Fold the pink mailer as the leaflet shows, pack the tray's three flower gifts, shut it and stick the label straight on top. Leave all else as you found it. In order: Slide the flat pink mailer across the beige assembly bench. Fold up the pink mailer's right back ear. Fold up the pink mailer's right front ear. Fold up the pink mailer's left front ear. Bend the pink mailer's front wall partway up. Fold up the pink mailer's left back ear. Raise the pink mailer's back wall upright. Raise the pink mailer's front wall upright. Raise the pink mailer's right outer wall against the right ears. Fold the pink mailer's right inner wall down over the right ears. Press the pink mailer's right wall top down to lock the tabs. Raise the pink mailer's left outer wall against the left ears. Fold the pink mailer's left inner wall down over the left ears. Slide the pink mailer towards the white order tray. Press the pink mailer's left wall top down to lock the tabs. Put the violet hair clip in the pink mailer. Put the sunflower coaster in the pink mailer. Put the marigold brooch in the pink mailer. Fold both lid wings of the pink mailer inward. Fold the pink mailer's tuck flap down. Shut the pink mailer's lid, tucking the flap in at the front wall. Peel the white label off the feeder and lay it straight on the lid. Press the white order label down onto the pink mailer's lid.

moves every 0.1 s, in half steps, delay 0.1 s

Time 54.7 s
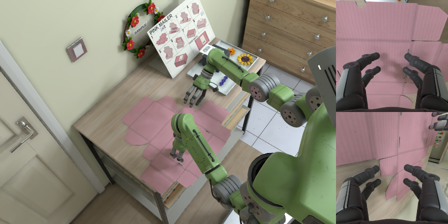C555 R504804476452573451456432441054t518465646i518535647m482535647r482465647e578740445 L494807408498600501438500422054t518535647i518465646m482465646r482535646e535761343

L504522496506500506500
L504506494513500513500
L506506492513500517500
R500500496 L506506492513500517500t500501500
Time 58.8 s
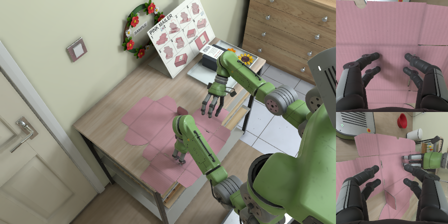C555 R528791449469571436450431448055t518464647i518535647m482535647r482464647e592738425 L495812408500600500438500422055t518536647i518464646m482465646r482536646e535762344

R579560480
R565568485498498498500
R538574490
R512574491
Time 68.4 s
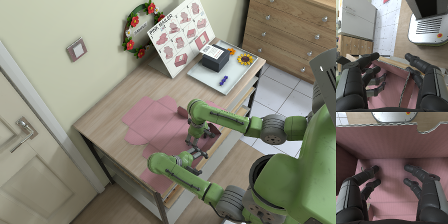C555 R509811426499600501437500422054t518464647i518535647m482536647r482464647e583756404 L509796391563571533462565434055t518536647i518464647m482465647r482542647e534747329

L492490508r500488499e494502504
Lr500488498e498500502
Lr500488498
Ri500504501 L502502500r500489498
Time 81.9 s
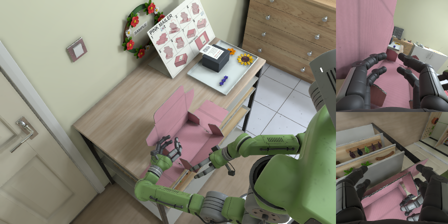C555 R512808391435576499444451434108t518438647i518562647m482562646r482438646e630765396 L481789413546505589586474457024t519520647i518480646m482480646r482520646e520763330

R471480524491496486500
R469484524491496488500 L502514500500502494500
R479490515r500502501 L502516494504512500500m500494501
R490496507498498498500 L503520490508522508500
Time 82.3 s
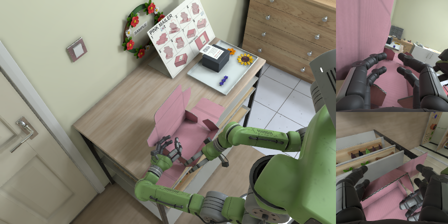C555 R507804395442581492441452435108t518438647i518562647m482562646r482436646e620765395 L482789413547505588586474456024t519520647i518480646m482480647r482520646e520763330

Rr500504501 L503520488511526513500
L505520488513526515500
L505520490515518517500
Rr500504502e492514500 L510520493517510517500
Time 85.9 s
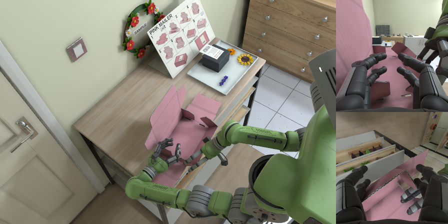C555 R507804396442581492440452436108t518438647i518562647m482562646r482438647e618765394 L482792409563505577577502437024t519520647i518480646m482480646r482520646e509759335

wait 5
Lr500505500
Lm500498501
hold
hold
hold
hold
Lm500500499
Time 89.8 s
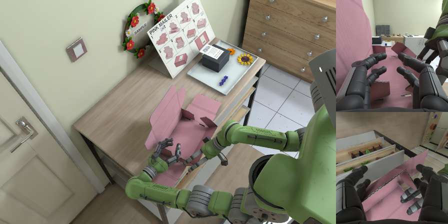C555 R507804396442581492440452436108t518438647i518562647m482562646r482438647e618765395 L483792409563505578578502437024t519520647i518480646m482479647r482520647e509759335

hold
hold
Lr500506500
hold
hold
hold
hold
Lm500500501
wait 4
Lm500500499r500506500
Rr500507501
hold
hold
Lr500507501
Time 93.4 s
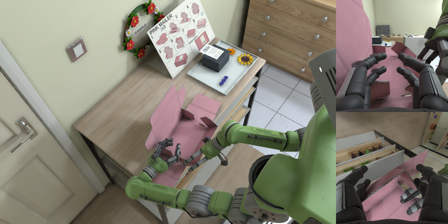C555 R507804396442581492440452436108t518438647i518562647m482562646r482438647e618765395 L483792409563505578578502437024t519520647i518480646m482479647r482520646e509759335

hold
hold
Lr500507501
hold
hold
hold
hold
Lm500498501r500507502
hold
hold
Lr500506501
Rr500506501
Lm500499500
Lr500505500
hold
hold
Rr500504502
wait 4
Lm500500499
hold
hold
Lm500499500
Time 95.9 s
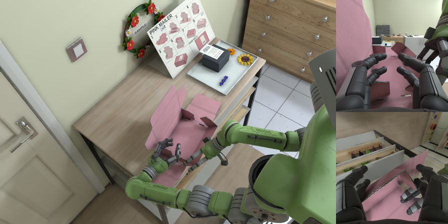C555 R507804396442581492440452436108t518438647i518562647m482562646r482438647e618765394 L483792409563505578578502437024t519520647i518480646m482480647r482519646e509759335

Rr500507502
Lm500498501
Lr500507500
hold
hold
Lr500507501
hold
Rr500507501
hold
Lr500507502
hold
hold
Rr500504502
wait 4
Lr500505500
Lm500500501
hold
hold
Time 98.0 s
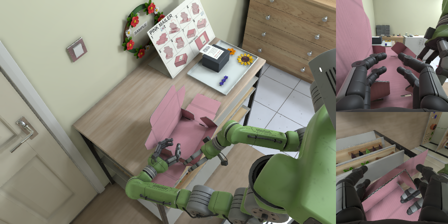C555 R507804396442581492440451436108t518438647i518562647m482562646r482438647e618765395 L483792409563505578578502437024t519520647i518480646m482480647r482520646e509759335

R509510487504496504500t500504500i500497500m500496500r500503501 L506510502493492488500r500506501
R523524477507494510500t500509500i500491500m500491500r500501500 L506508506489486483500m500500499
R533532476509492514500t500512500i500488500m500488500 L504504506489484479500
R539534482509492514500i500488500m500488500r500499500 L502502508489482479500m500497500r500499500
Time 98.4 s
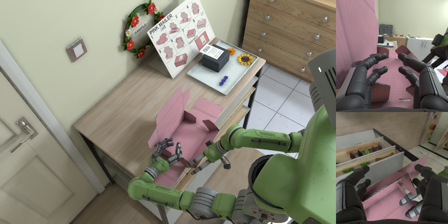C555 R509807393439579493444451433096t518444647i518557647m482556646r482439647e623766395 L483792410558505581581494442024t519520647i518480646m482483647r482525647e512761333

R540538492511490515500t500506500i500488500m500488500r500499500 L500504508489482477500m500496500r500496499
R538542502511490517500i500488500m500501500 L498504508489484477500r500495499
R535538510509494516500t500504500i500488500m500502500 L496504508489484477500m500495500
R529530513507496510500t500505500i500490500 L496506508491484476500r500498500
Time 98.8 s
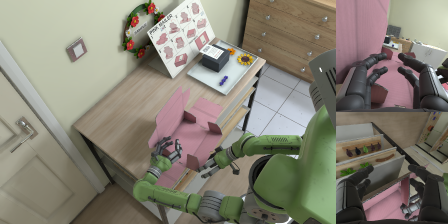C555 R517815392430572494455450426074t518452647i518542647m482551646r482438647e636766395 L482790412548505588586478454024t519520647i518480646m482483646r482521646e519762331

R517520509t500507500i500495500m500499500 L500508504495490484500m500494501
Rt500507500i500496500m500498501 Lm500493502
R500504502500500500500t500506500i500498500m500498501 L500512500m500493502
Rt500504500m500498501
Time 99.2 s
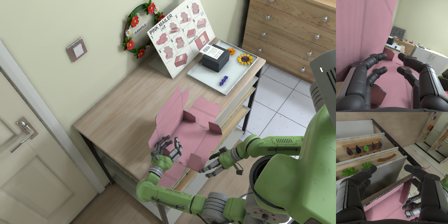C555 R520818393428569495458451424059t518460647i518535647m482556646r482438647e641765394 L481789413543505590587472460024t519520647i518480646m482481646r482520646e522763330

Rt500504500m500499500 Lm500493501
Rt500504500
Rt500501500i500497500m500497501r500502501
R498500500t500504499i500490498m500488501r500510501 Lm500493501
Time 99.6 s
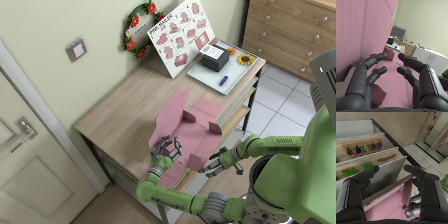C555 R520818393428569495458450424053t518465647i518534647m482557646r482438647e642765394 L481789413543505590587472460024t519520647i518480646m482481646r482520646e522763330

hold
Rt500505499i500491498m500487500r500509500 Lm500492501
Rt500505499i500494499m500488500r500507500
Rt500505500i500495500m500489500r500506500
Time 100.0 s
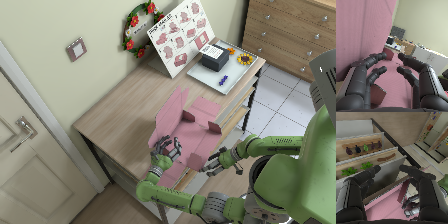C555 R520818393428569495458450424038t518469646i518523645m482551646r482448648e642765394 L481789413543504590587472460024t519520647i518480646m482481647r482520646e522763330

Rt500505500i500495500m500489500r500506500
Rt500505500i500495500m500489500r500505500
Rt500505500i500495500m500489500r500505500
Rt500492501i500515502m500486500r500512499
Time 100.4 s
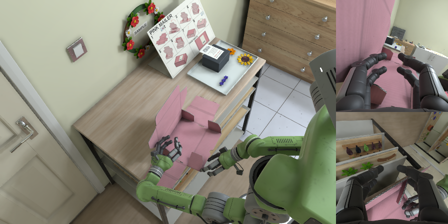C555 R520818393428569495458451424026t518475645i518518645m482545646r482455648e642765394 L481789413543504590587472460024t519520647i518480646m482480647r482520646e522763330

Rm500485500r500511499
Rm500485500
Rm500488499 Lm500493501
Rm500490499
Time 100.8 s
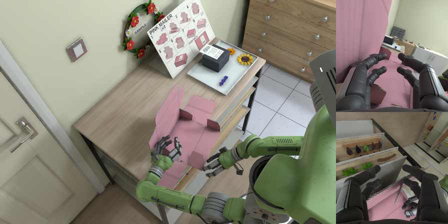C555 R520818393428569495458451424049t518467646i518532647m482534647r482466647e642765394 L481789413543504590587472460024t519520647i518480646m482480647r482520646e522763330

hold
hold
hold
R504494496t500498500i500503500m500498499r500498500
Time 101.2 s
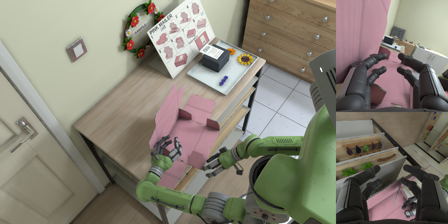C555 R520818393428569495458451424050t518467646i518533647m482531647r482466647e642765394 L481789413543504590587472460024t519520647i518480646m482480647r482520646e522763330

R508486492m500499499
R509480489t500498500i500502500m500501499
R514480491m500503500
R518482491m500505501
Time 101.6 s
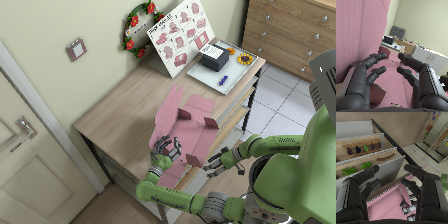C555 R522815391428569495458451424054t518465646i518535647m482530646r482465647e643764395 L481789413543504590587472460024t519520647i518480646m482480647r482520646e522763330

R516484493m500505501
R510490497 Lm500494500
hold
hold
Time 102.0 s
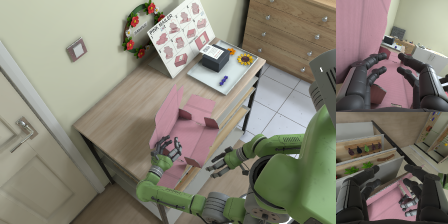C555 R526812390428569495458451424054t518465646i518535647m482535647r482464647e647762396 L481789413543504590587472460024t519520647i518480646m482480647r482520646e522763330

Lm500494501
hold
hold
R498502500
hold
R498502500
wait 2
R505530512505506510500
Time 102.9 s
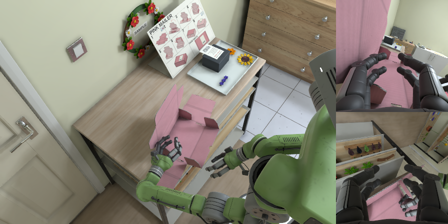C555 R525812390428569495458451424054t518465646i518535647m482535647r482464647e647762396 L481789413543505590587472460024t519520647i518480646m482480646r482520646e522763330

R509554522509510518500
R495550524509506516500
R475530523504504508500 Lm500495501
R469510522
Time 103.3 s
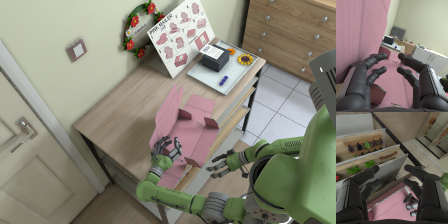C555 R525820394422563501459450424054t518465646i518535647m482535647r482464647e649764397 L481789413543505590587472460024t519520647i518480646m482480647r482520646e522763330

R471492516498500496500
R479476511495498490500 Lm500495501
R486464507493496486500
R484460507493496486500
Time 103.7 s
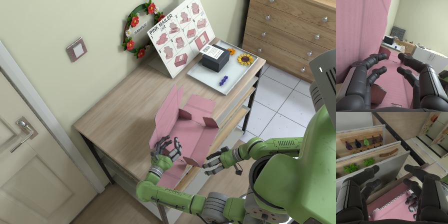C555 R520819397424564501457450424054t518465646i518535647m482535647r482464647e643766394 L481789413543505590587472460024t519520647i518480646m482480647r482520646e522763330

R480462509491496486500
R477462511491496484500m500501500
R473464513491496484500
R469466516491496482500m500502500
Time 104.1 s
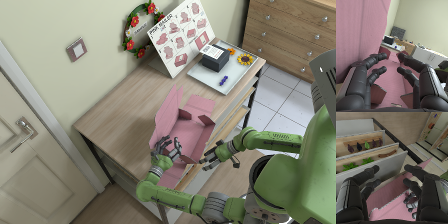C555 R517812399431572494455451426054t518465646i518535647m482534647r482464647e636766392 L481789413543504590587472460024t519520647i518480646m482480647r482520646e522763330

R467470516489496483500e428508508 Le498500500
R463476518489496483500
R463482518491496484500m500503500
R475488513495498490500 Lm500496500
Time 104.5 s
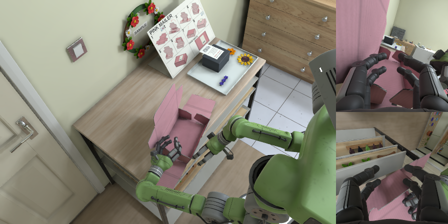C555 R510806402441579487451451428054t518465646i518535647m482534646r482464647e622767393 L481789413543504590587472460024t519520647i518480646m482479647r482520646e522763330

R490494505m500504500 Lm500497500
Rm500505500
hold
Rm500505501
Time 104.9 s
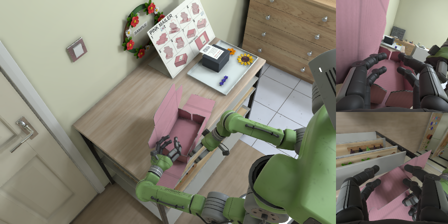C555 R508804403444582484450452428054t518465646i518535647m482534646r482464647e616766394 L481789413543505590587472460024t519520647i518480646m482480647r482520646e522763330

Rm500505501
L506516496504500504500
L510520495509500514500
L510520495511502517500
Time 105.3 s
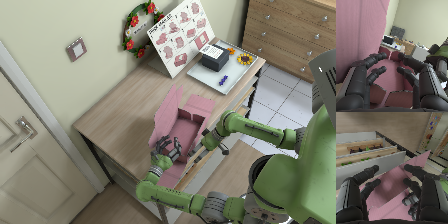C555 R508804403444582484450452428054t518465646i518535647m482535646r482464647e616766394 L481790413543504590588475459024t519520647i518480646m482480647r482520646e522763330

L510520495511502519500
L508520496511502519500
Rm500504501 L508518496511502517500m500498500
L506514496507500510500
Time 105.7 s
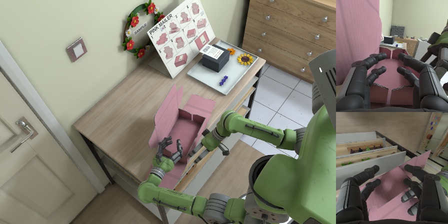C555 R508804403444582484450452428054t518465646i518535647m482536646r482464647e616766394 L483792412543504590590495457024t519520647i518480646m482478647r482520646e523765329

R502500504498500498500
R529494517493494490500 Lm500501500
R556488537489484483500m500501500 Lm500502500
R563488565483468487500m500498499 Lr500502500
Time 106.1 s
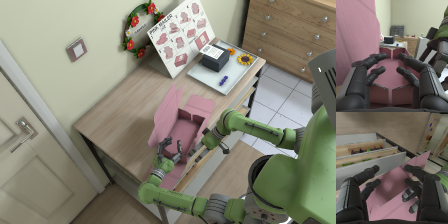C555 R510804405447583482450452428054t518465646i518535647m482539647r482464647e616766394 L483792412543504590590500457024t519520647i518480646m482477647r482519646e524765329

R559490589476456499500m500497499 Lm500502500
R556490603473450511500 Lm500503500
R554490609473450519500m500498500 Lr500502501
R550492612475458519500 Lm500503500r500502501
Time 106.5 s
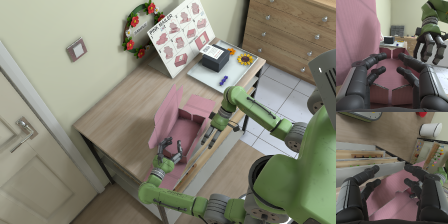C555 R523801421458578454471441425054t518465646i518535647m482537647r482464647e607763400 L483792412543504590590500457024t519520647i518480646m482478647r482519646e524765329

R544492614479470513500
R532494614488490497500
R520496615497512480500
R510498612504528470500 L506510498
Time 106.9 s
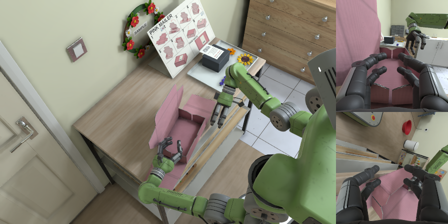C555 R533799445463566434492427432054t518465646i518535647m482535647r482464647e597755421 L483792412543505590590500457024t519520647i518480646m482480647r482520647e524765329

R506498612510536463500 Lm500501499r500501500
R504498614512540463500
R500498614514542465500
R487500605517540473500
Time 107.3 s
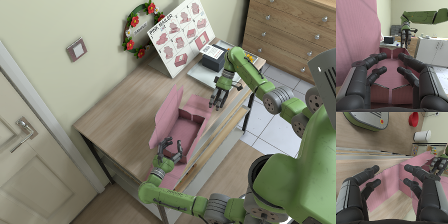C555 R534799471466577446459436435054t518465646i518535647m482535647r482464647e592749436 L483792412543505590590500457024t519520647i518480646m482481646r482520647e524765329

R471500594519532485500
R445502561522516501500
R421504528525500515500
R412506507525490521500
